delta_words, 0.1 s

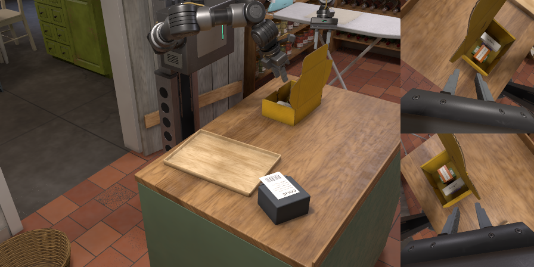R 280 679 1439, 36 91 22, 50 0 -86, 36. L 501 678 1723, -10 91 -40, -97 -1 23, 36. Base. Camera 920, -2 54 84, 100 4 0

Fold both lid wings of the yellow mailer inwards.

R right 19 down 4 near 10 ccw 9 L right 14 near 10 cw 10 B500500500
